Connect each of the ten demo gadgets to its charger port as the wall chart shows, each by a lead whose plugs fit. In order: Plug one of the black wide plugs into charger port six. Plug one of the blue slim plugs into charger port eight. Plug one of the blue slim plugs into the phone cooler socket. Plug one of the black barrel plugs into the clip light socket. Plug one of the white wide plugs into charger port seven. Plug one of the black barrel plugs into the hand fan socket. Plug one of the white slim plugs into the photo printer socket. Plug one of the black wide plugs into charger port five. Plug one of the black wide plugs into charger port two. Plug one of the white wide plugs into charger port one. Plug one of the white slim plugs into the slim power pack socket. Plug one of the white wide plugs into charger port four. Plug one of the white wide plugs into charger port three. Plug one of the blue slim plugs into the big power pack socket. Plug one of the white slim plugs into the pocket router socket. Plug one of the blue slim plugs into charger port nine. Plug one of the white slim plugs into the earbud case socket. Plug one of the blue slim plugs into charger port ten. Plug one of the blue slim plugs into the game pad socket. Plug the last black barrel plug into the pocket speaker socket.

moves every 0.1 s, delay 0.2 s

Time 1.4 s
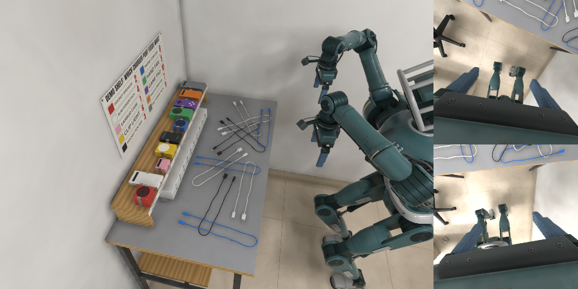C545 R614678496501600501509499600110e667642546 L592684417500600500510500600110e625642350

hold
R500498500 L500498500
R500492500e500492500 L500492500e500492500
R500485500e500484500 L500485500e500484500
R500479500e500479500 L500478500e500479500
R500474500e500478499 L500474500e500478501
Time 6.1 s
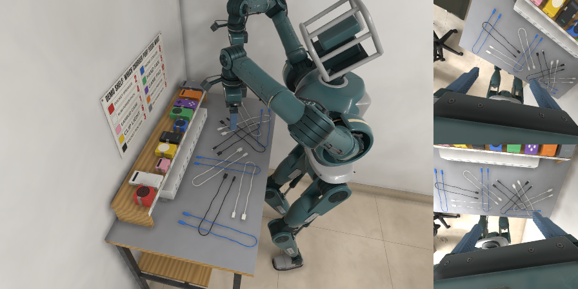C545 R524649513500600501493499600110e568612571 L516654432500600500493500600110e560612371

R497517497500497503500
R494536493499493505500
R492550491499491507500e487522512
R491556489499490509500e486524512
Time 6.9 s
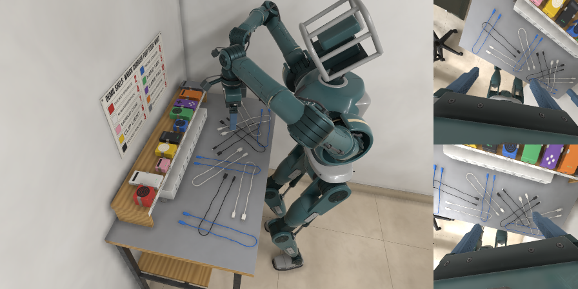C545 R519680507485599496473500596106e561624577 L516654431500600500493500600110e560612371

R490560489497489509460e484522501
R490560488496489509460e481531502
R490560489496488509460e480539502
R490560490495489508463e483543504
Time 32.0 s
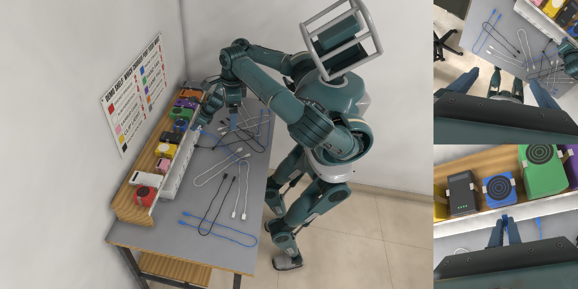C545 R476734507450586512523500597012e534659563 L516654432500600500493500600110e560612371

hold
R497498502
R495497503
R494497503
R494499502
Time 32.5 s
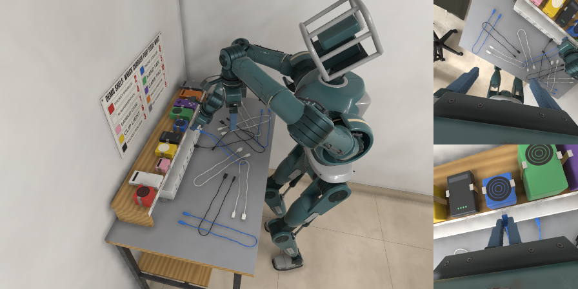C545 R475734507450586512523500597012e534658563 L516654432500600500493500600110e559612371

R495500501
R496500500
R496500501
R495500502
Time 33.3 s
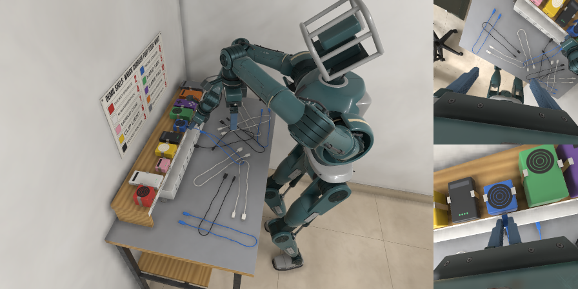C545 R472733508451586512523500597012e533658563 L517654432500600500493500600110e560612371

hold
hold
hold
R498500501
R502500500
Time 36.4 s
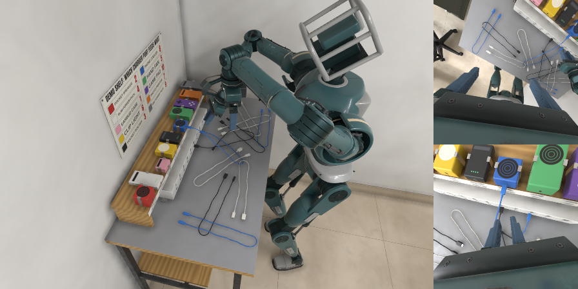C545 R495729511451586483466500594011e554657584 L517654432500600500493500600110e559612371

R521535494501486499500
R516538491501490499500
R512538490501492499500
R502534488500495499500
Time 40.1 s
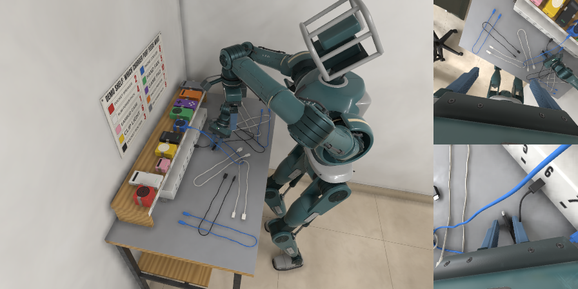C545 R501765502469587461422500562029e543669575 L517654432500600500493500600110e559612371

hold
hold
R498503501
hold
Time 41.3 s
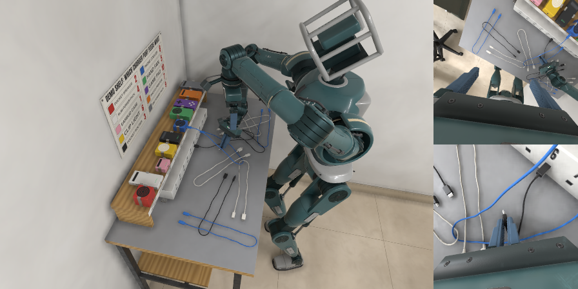C545 R515759499462587468435500576009e551675581 L516654432500600500493500600110e559612371

R501480467500521500500
R492481463499521500500
R485481464499521500500
R478481466500521500500
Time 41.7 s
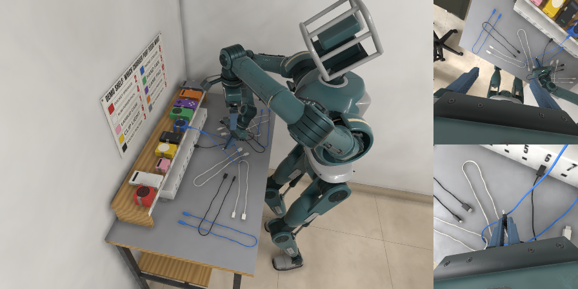C545 R516750486454587480460500592009e541680569 L516654432500600500493500600110e559612371

R472480469500520500500
R469479471500519501500
R466479474500519501500
R460478476500518500500
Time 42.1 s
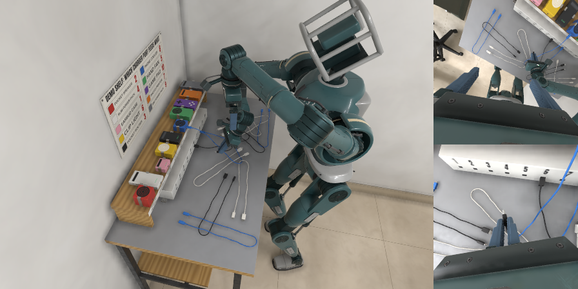C545 R505741473450587495489499599009e529682550 L516654432500600500493500600110e559611371

R453477478499517500500
R449478481499515500500
R449482486500513500500
R455495493500508500500
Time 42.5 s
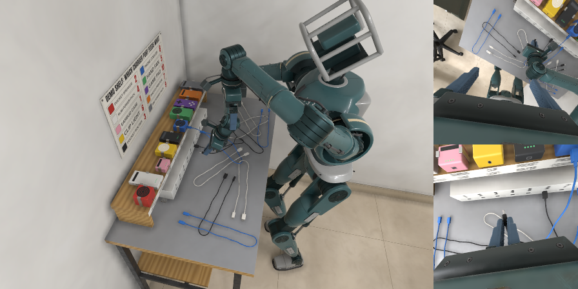C545 R486732463451587508514499599009e524678534 L516654432500600500493500600110e559611371

R463507500500504501500
R470513506
R476512507
R485507504
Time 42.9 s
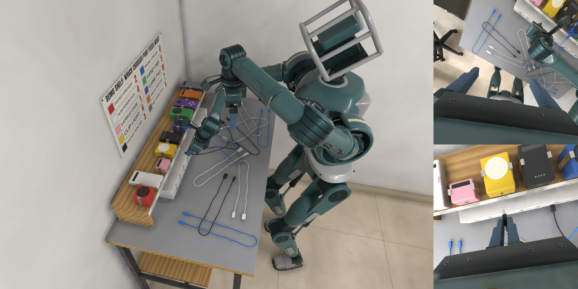C545 R470733462452587512523499597009e522677526 L516654432500600500493500600110e559612371

hold
hold
R500500501500500500500
R500500501
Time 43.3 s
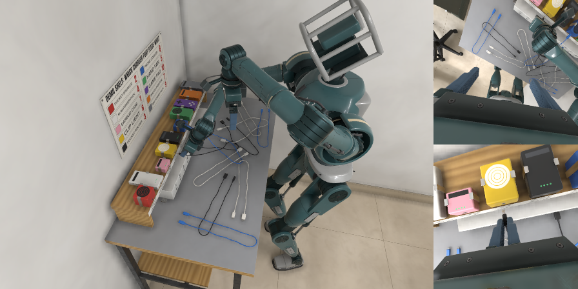C545 R466734463451587512522499597009e522678526 L516654432500600500493500600110e559612371

hold
hold
hold
hold
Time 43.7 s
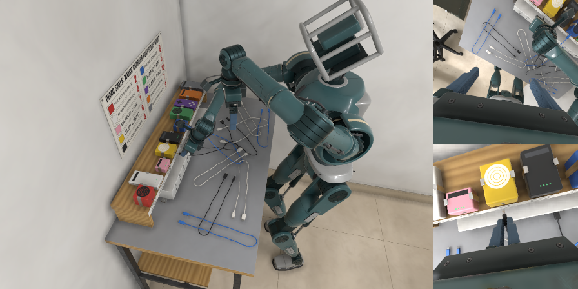C545 R466734463451587512522499597009e523678526 L516654432500600500493500600110e559612371

hold
hold
hold
R498498501500500501500
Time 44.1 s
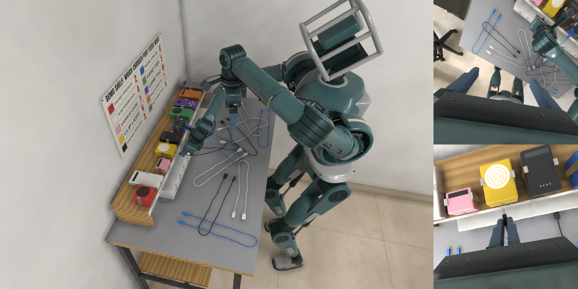C545 R466734463451587512522499597009e523677526 L516654432500600500493500600110e559612371

R496497502500501503500
R495497503
R495499502
R495500502
R496500501
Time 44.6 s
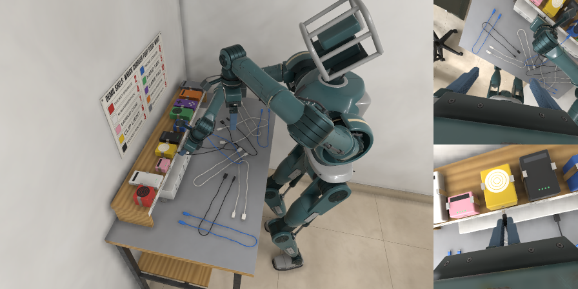C545 R464733464449585512523500597009e522677526 L516654432500600500493500600110e559612371

R495500501
R494500501
R492500502
R489500502
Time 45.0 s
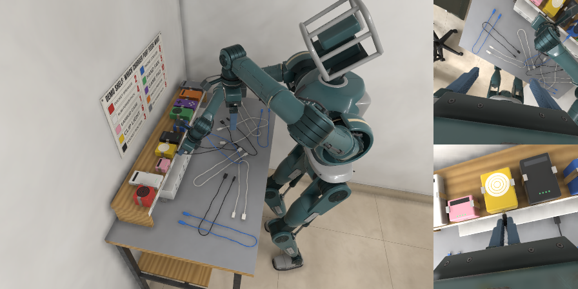C545 R463733465450586512523500597009e522677526 L517654432500600500493500600110e560612371

R488500503
R488500503
hold
hold
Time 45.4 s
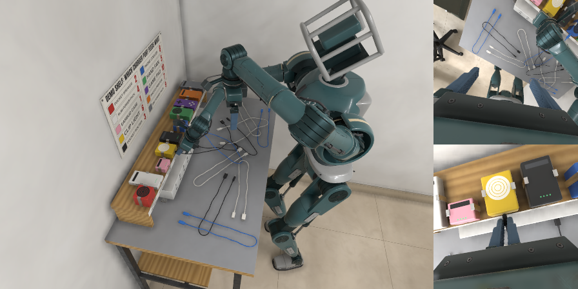C545 R461733465451586512523500597009e522677525 L517654432500600500493500600110e560612371

hold
hold
hold
R497501500
R502500499
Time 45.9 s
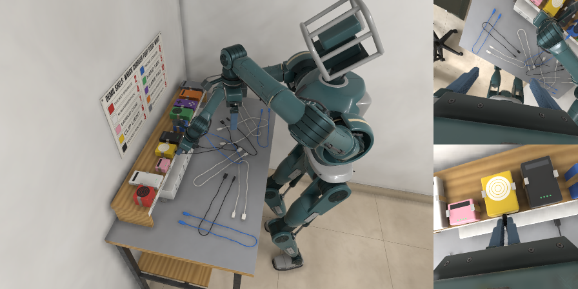C545 R461733465451586512523499597009e522677525 L517654432500600500493500600110e560612371

R503500499
hold
hold
hold
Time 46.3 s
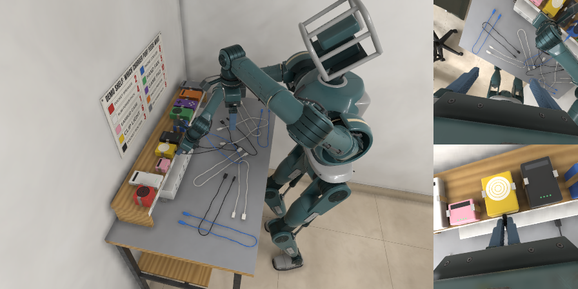C545 R461733465449585512523500597009e522677526 L516654432500600500493500600110e559612371

R500500500500500500500
hold
hold
hold
R501500500500500500513
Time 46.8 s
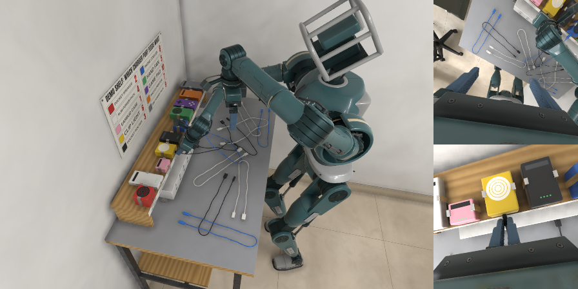C545 R461733465449585512523500597009e522677526 L516654432500600500493500600110e560612371

hold
hold
hold
hold
hold
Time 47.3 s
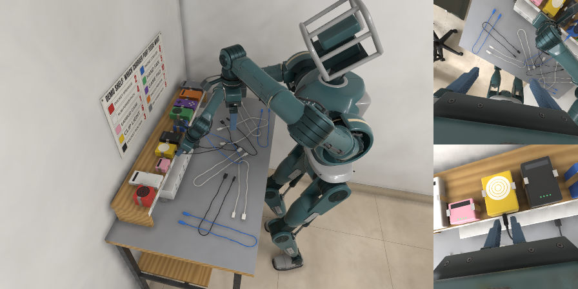C545 R461733465449585512523500597022e522677526 L516654432500600500493500600110e560612371

R508488498 L494510488500500503500
R518477495 L487520474499500507500
R528477491 L482529463499500510500
R537485489500500500512 L479533459499500511500
R543494489 L477535457499500512500e514521468
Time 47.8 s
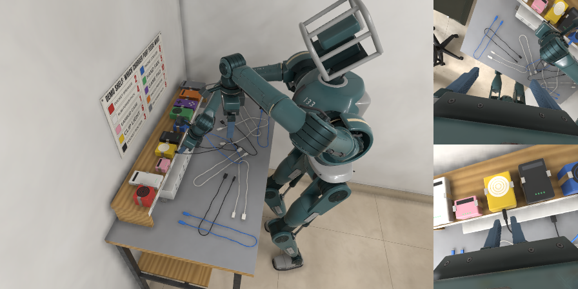C545 R468726463449585512523500597022e522674528 L512661422491600499493501600110e561616363

R545499489 L477534456499500512460e516521469
R541501490 L478534456499500512460e516524471
R532501491 L477535456499500512460e516526473
R518502495 L477535456499500512460e516527475
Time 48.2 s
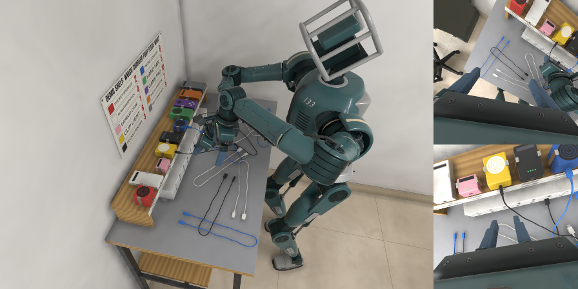C545 R486725459449585512523500597034e522674528 L502676404475597498493500600096e567626350

L477534457499499512460e516525478
R501501500 L478534458499499512460
L478532459499500512461
L482527465499500510500
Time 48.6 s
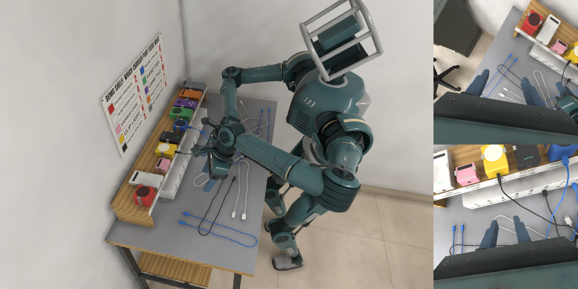C545 R491725458449585512523500597034e522675527 L492691386458591497493500600060e574637341

L487520473499500507500
L493510486
hold
L499500500500500501500
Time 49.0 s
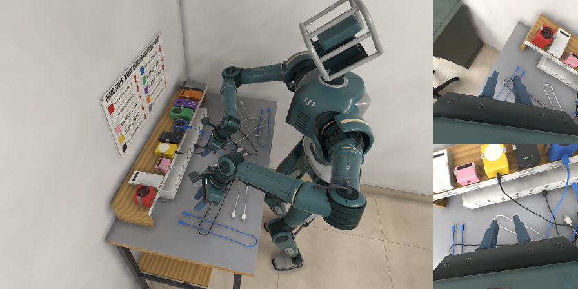C545 R491725458449585512523500597034e522675527 L487700375449586496493500600030e578644337

hold
L500500500
hold
B501502498
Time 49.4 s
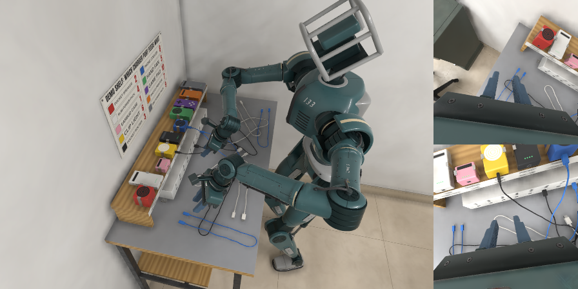C545 R491725458449585512523500597034e522675527 L486700374449586496493500600030e578644336

B502507495
B503512492
B503517489
B504521485
B505525482
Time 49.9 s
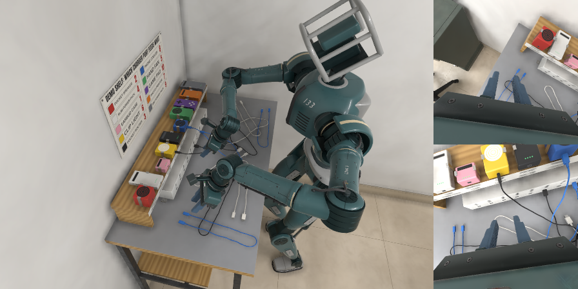C545 R490725457449585513525500597034e523675524 L484700373448586497495500600030e574644333

B506528480
B507531478
B508534476
B508536474
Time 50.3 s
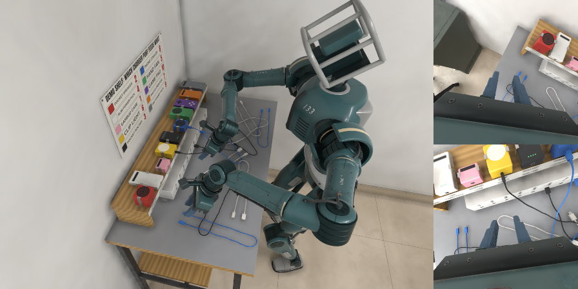C545 R488725452450585516530500595034e525675518 L478700369448586500500500600030e565644324

B508538474
B508538473
B508538473
B508537473
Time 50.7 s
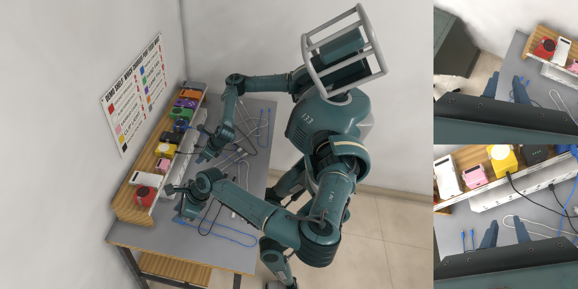C545 R485725446451585520537500593034e526675508 L469700364449586504508500600030e552644312

B508536475
B508534476
B507532477
B506529479
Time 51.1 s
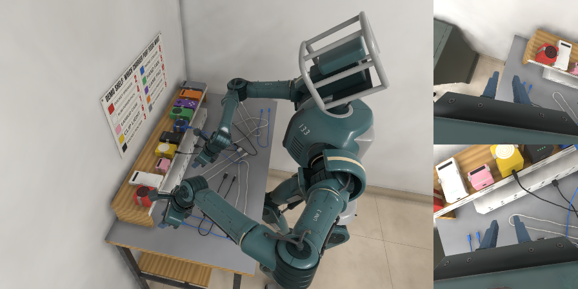C545 R482725440453585523544500590034e528675500 L459700360449586508515500599030e538644302

B505526482
B505521485
B504517488
B503512491
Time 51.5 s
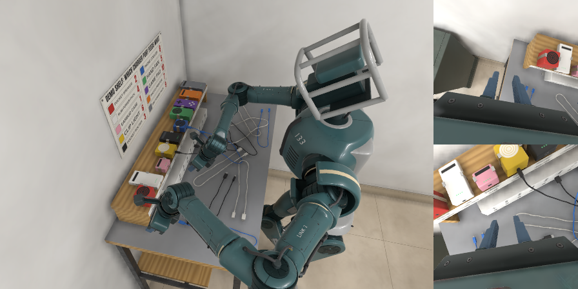C545 R479725436454585526549500587034e528675493 L451700357450586511521500598030e527644295

B501508495
hold
hold
hold
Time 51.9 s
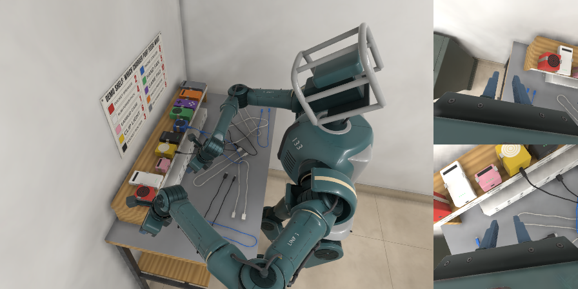C545 R477725435455585527551500586034e528675491 L448700356450586512524500597030e524644293

hold
hold
R507500515500499500500
R515501532500497500500
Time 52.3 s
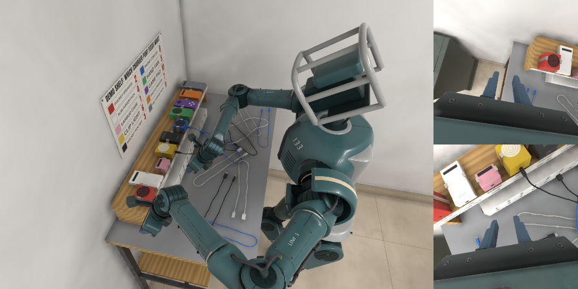C545 R477725435455585527551500586034e528675491 L448700357450586512523500597030e524644293

R521502546500495500500
R524502552500493500500
R525501555500492499500
R525500555500490499467
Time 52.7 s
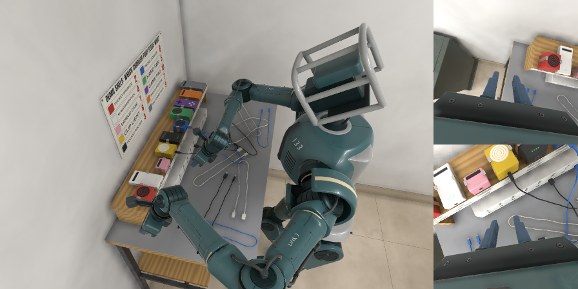C545 R484726449454585525547500588034e538673509 L448700357450586512524500597030e524644293

R525499555500489499500
R526499555500489499500
R526499556500489499500
R526500556500488499500
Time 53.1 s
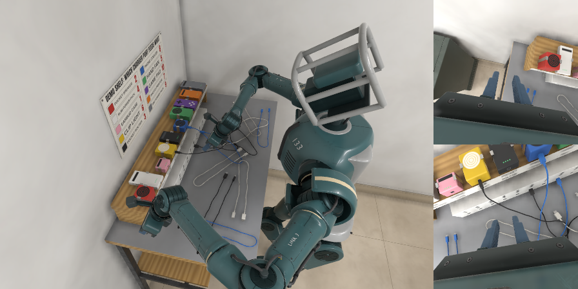C545 R495726472451586517533500594020e563670530 L448700357450586512524500597030e524644293

R526500556501488499500
R526502555501489499500
R523514549500490499500
R519529541500491499500
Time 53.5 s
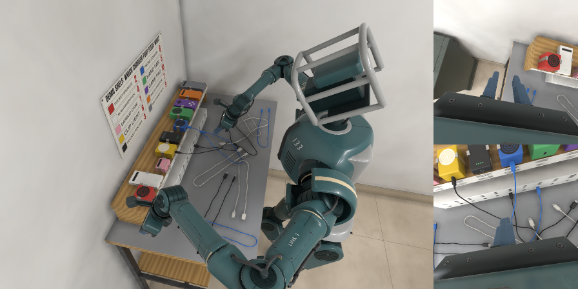C545 R505726495450586508516500599000e594666539 L448700357450586512524500597030e524644293

R512545525501494499500
R505553510
R501550501
R500542500
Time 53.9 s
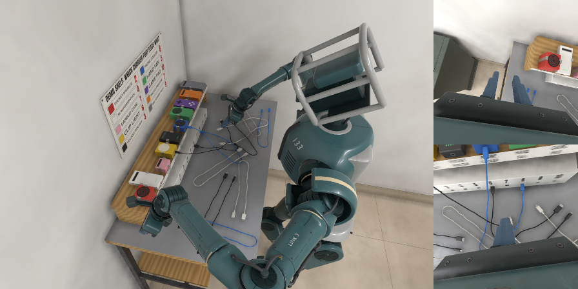C545 R512740509450586503505500600000e602667539 L448700357450586512523500597030e524644293

R501535500
R500529500500500500533
R500517499
hold
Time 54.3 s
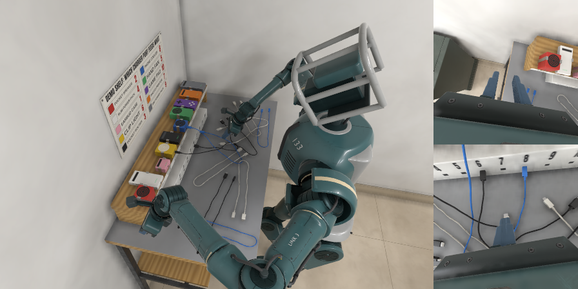C545 R512757509450587503506500600000e597672539 L448700357450586512523500597030e524644293

hold
hold
hold
hold
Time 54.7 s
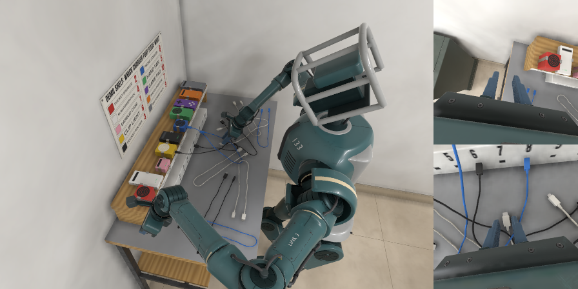C545 R512760509450587503506500600033e596673539 L448700357450586512523500597030e524644293

hold
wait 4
R493501501500499500495
R486502501e486500499
R483503501500499500500
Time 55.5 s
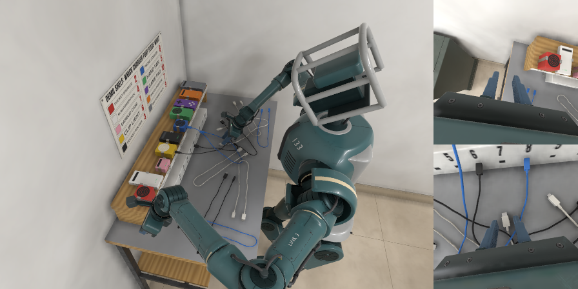C545 R511760509450587503505500600028e596673539 L448700357450586512523500597030e524644293

R485503501500499500500
R491507500
R497511500500499500500
R500511500
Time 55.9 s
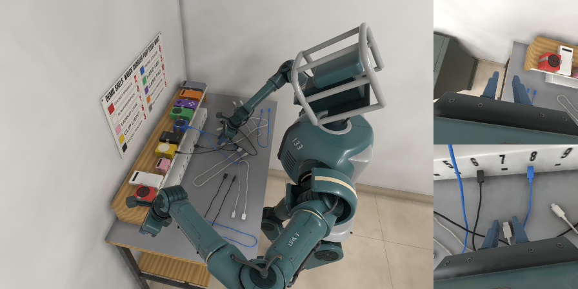C545 R505762510450587502504500600028e590674538 L448700357450586512523500597030e524644293

R501508500
R504504500
R509502499
R512501498
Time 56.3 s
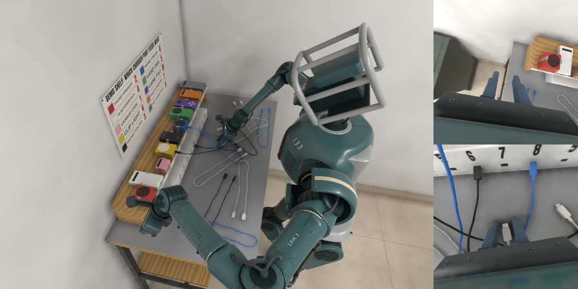C545 R506765510450587501503500600028e589675538 L448700357450586512523500597030e524644293

R513501498
R512501499
R511501499
R508502499
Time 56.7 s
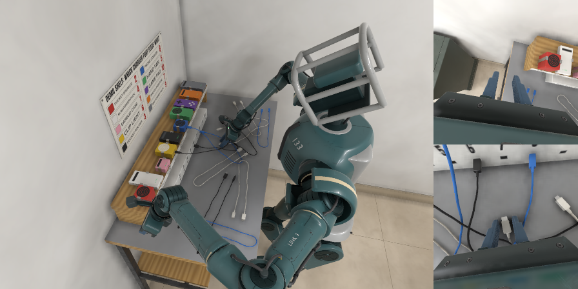C545 R510765509450586502503500600028e592675538 L448700357450586512523500597030e524644293

R504503499
R502503500
hold
hold
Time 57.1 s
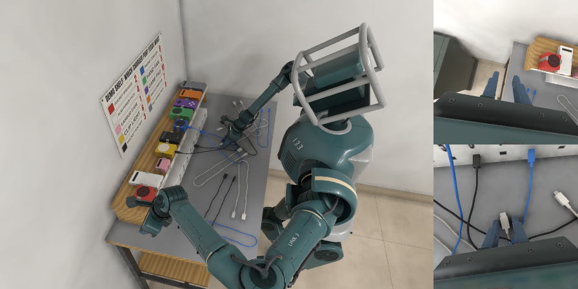C545 R512765509449586501504500600028e594675538 L448700356450586512523500597030e524644293

R502503500500500499472
hold
hold
hold
hold
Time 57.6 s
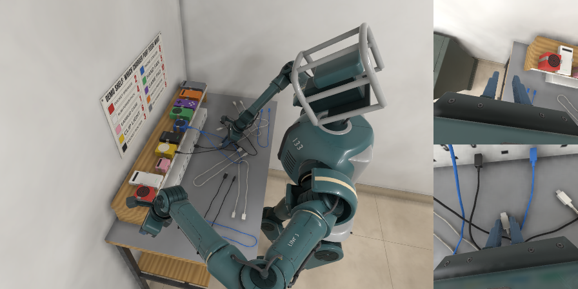C545 R512765508449586501503501600016e594675538 L448700356450586512523500597030e524644293

hold
R500500500500500500500
hold
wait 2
R499500500500500500510
